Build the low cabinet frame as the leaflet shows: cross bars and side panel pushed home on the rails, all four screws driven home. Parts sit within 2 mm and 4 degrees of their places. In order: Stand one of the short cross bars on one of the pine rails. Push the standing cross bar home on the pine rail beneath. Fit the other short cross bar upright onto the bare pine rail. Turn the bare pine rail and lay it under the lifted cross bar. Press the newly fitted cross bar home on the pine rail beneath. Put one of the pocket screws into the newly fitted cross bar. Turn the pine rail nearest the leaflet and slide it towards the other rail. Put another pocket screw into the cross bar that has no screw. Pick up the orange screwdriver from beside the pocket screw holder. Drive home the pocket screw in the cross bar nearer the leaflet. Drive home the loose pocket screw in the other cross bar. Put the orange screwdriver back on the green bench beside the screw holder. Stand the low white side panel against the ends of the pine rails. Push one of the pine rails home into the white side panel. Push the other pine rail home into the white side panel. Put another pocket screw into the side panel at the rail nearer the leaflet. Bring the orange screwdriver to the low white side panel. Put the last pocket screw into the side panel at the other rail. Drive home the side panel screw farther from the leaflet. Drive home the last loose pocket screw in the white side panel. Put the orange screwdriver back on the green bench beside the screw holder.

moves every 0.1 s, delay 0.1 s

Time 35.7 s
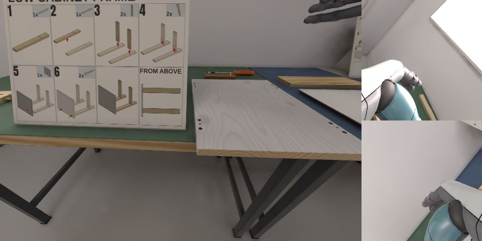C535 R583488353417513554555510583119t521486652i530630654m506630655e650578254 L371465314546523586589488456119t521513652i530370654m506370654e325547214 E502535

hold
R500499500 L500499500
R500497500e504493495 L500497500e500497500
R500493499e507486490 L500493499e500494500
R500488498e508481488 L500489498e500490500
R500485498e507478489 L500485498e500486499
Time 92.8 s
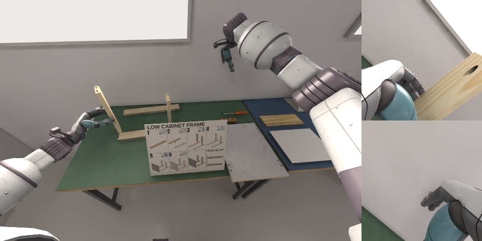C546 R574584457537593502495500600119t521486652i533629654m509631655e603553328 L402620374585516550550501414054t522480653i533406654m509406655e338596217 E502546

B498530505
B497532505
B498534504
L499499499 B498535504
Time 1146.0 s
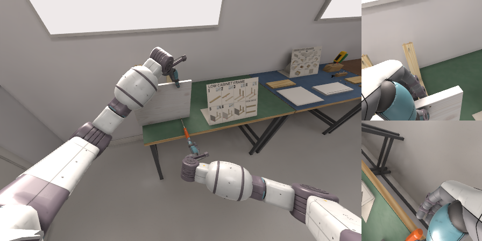C546 R515674369481504598546589505044t521526653i534590655m509591654e611630275 L494607433533594509526501403012t522454652i533422654m509422654e412603322 E502546

R501508502512497471500
R501507503512497471500
R500507502511498470500 Lt501479492i498515495
R499506503510498470500
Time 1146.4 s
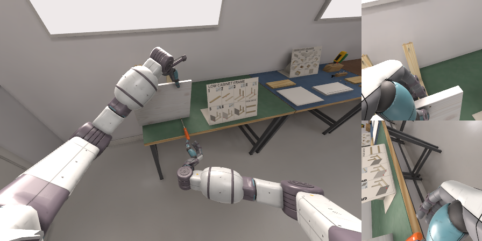C546 R515677370475497597576561522044t521526653i534590655m509591654e606631278 L494607433533594509526501403012t522454652i533422654m509422654e412602322 E502546

R499504504509499470500
R498504504508500470500
R498503504507501469500
R497502504506501470500
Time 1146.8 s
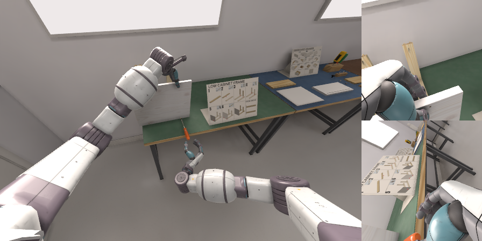C546 R515678371472496596594520528044t521526653i534590655m509591654e599632283 L494607433533594509526501403012t522455652i533422654m509422654e412602322 E502546

R498501503504502474500
R497500502503502481500
R498500502502502489500
hold
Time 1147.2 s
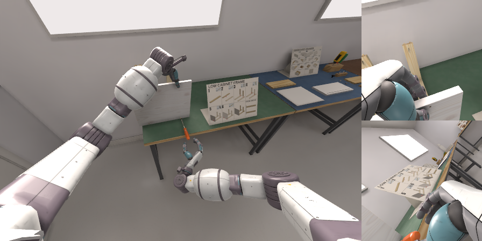C546 R514679373474500597596487526044t521526653i534590655m509591654e594631288 L494607433533594509526500403012t522455652i533422654m509422654e412602322 E502546

R500500500500500500500
hold
hold
R497502508
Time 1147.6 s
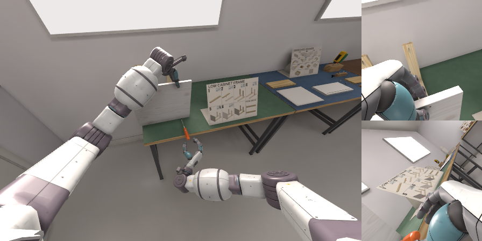C546 R514679373474500597596486526044t521526653i534590655m509591654e593631288 L494607433533594509526500403012t522455652i533422654m509422654e412602322 E502546

R495503517
R493502521
R494502518
R495502512
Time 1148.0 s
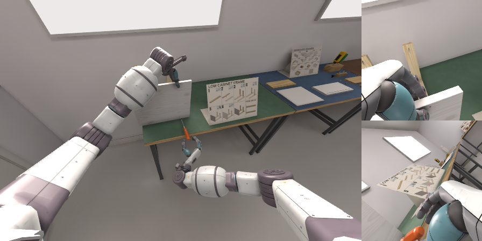C546 R512680379474499597596486526044t521526653i534590655m509591654e590631290 L494607433533594509526500403012t522455652i533422654m509422654e412603322 E502546

R497501508
R499501505
R500500504
hold
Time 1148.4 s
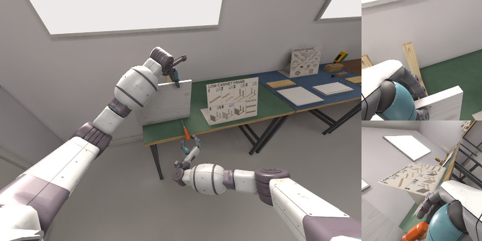C546 R511680382474500597596486526044t521526653i534590655m509591654e587631291 L494607433533594509526500403012t522455652i533422654m509422654e412603322 E502546

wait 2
Rt500503500i500498500m500499500
Rt500506500i500495500m500496500
Ri500495500
Rt500505500i500495500m500496500
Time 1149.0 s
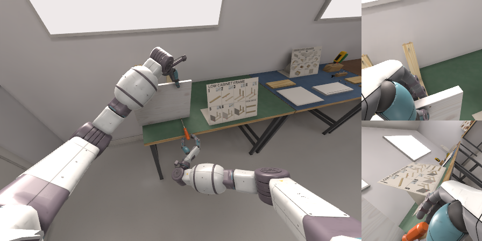C546 R511680383474500597596486526040t521528653i534588655m509590654e587631291 L494607433533594509526500403012t522455652i533422654m509422654e412602322 E502546

Rt500504500i500495500m500496500
Rt500504500i500495500m500496500
Rt500504500i500495500m500496500
Rt500504500i500494500m500496500
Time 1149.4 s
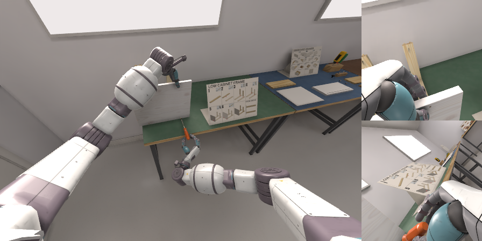C546 R511680383474500597596486526028t521534653i534582655m509584654e587631291 L494607433533594509526500403012t522455652i533422654m509422654e412602322 E502546

Rt500504500i500494500m500496500
Rt500504500i500494500m500496500
Rt500499500i500499500m501496500
Rm501496500
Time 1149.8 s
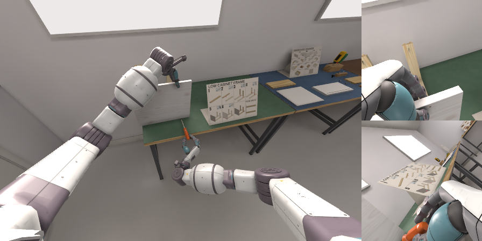C546 R511680383474500597596486526020t521537654i534576655m509580654e587631291 L494607433533594509526500403012t522455652i533422654m509422654e412603322 E502546

Rm500496500
Rm500495500
Rt500501500
Rm500495500
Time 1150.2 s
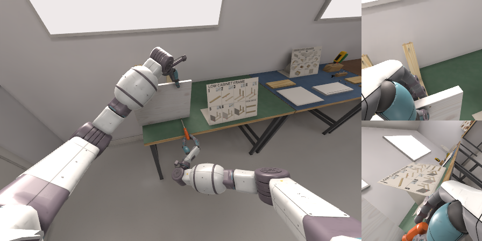C546 R511680383474500597596486526019t521536653i534576655m509575654e587631291 L494607433533594509526500403012t522455652i533422654m509422654e412603322 E502546

Rt501507499i499496499m500499499
Rt501515496i499492497m499496497
Rt501516496
R499500499499500500500t502517495i499491497m499494497
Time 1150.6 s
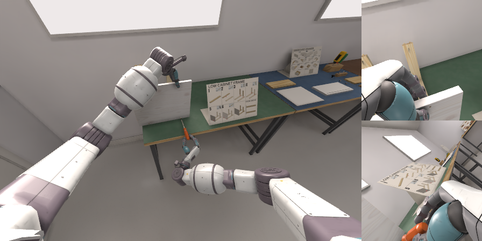C546 R511680383474500597596486526016t521538653i534575655m509573654e587631291 L494607433533594509526500403012t522455652i533422654m509422654e412602322 E502546

R499499499t502518494i498490497m500493497
Rt503519494i498489497m500492497
Rt503519494i497488497
Ri497487496
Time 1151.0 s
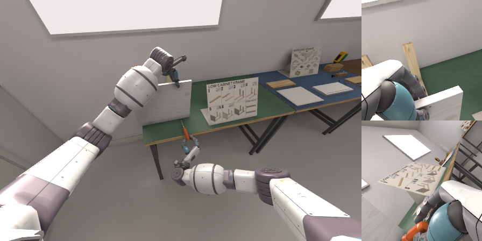C546 R510680382474501597596486526013t521540653i534576655m509572653e587631291 L494607433533594509526500403012t522455652i533422654m509422654e412603322 E502546

Rm499492497
hold
R500500500500501500500
R501501499500502500500
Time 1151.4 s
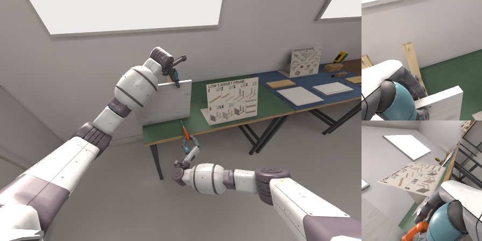C546 R511680382474501597596486526013t521540653i534575655m508572654e587631291 L494607433533594509526500403012t522455652i533422654m509422654e412602322 E502546

R501501499500502500500
hold
hold
hold
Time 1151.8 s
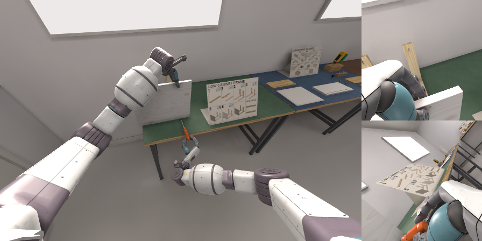C546 R511680382476500597596486524013t521540653i534575655m508572654e587632291 L494607433533594509526500403012t522455652i533422654m509422654e412603322 E502546

R499500501500501500500
R500500502
R500500501500501500500
hold
hold
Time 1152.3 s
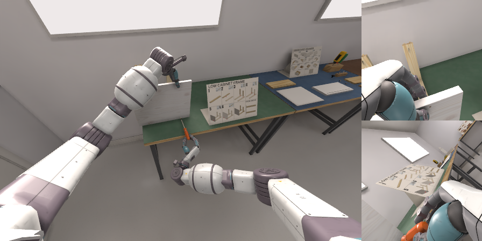C546 R511680383477500597596486523013t521540653i534575655m508572654e586632291 L494607433533594509526500403012t522455652i533422654m509422654e412603322 E502546

hold
R499500500
R498500500
hold
hold
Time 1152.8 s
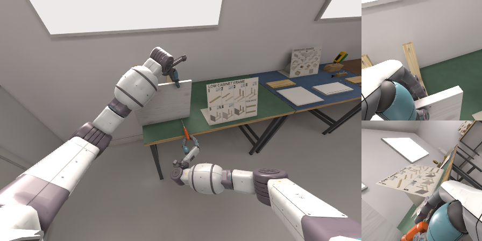C546 R511680382477500597596486522013t521540653i534575655m508572654e585632291 L494607433533594509526500403012t522455652i533422654m509422654e412603322 E502546

hold
R500499499499500499500t501519494m500493497 L500505499
R499499500e501497504 L500507499
R499499501499500500500
R499500502
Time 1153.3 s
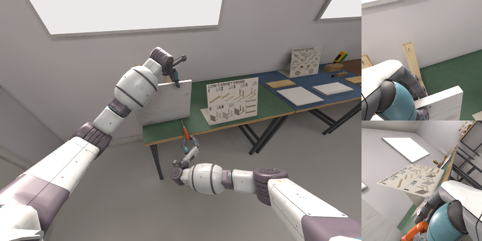C546 R510680382477501597596485523013t521540653i534575655m509572654e586632292 L494607433533594510526501403012t522454652i533422654m509422654e412603322 E502546

R500500503
R500500503499500501500
R499500503498500507500
R499500502496500515500t502521493i498487495
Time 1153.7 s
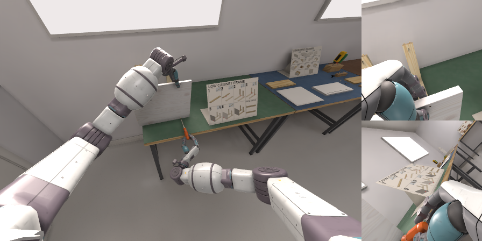C546 R510680383477502597596486523013t521540653i534575655m509572654e585631292 L494607433533594510526501403012t522454651i533422654m509422654e412603322 E502546

R499500502493501526500t502524492i498485495m499491496 Li498516494
R499500503490501534500t503526490i497484494m499490495
R498500502489501538500t503528490i497483494m499489495
R499500502489500539500t503527490
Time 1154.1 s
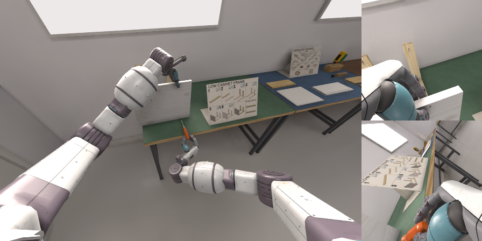C546 R510679384478503597596519521012t521540653i534575655m508572654e589633289 L494607433533594510526501403012t522454651i533422654m509422654e412603322 E502546

R498501502489500538500 L500507500
R499501502490500535500 L500507500
R498501502493500523500
hold
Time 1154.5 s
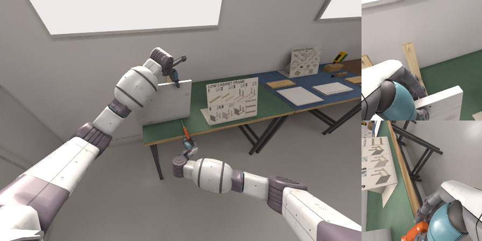C546 R510679384477504597573566515012t519540652i535574655m508572654e596633283 L494607434533594510526501403012t522454651i533422654m509422654e412603323 E502546

hold
Rt506527490
hold
R499501503499499503500
R499501504496500516500e511496497
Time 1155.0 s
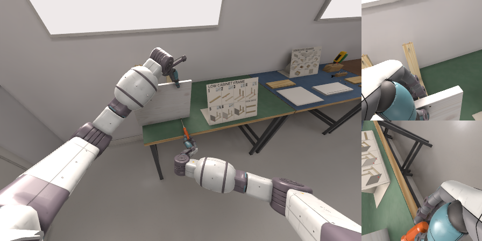C546 R509679383476505597568573513012t519540652i534574655m508572654e598633282 L494607433533594510526501403012t522454651i533422654m509422654e412603322 E502546

R500501504492500530500
R500500505489500538500t507527490
R500499506488500540500
R499499505489500541500
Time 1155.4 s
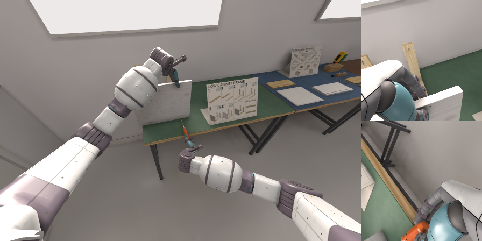C546 R510679384475505597540592505012t518540652i534573654m508572654e604632278 L494607434533594510526501403012t522454651i533422654m509422654e412603322 E502546

R499500505489500541500
R500500505489500541500t509528490
R500500505489500541500
R500500505489500541500
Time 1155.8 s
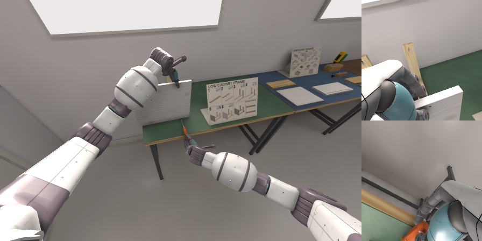C546 R509679384474505596485598491012t518540652i534573654m508572654e614630271 L494607434533594510526501403012t522454651i533422654m509422654e412603322 E502546

R500500505490500541500
R500500505490500542500
R500500505490500542500
R501500506490500541500
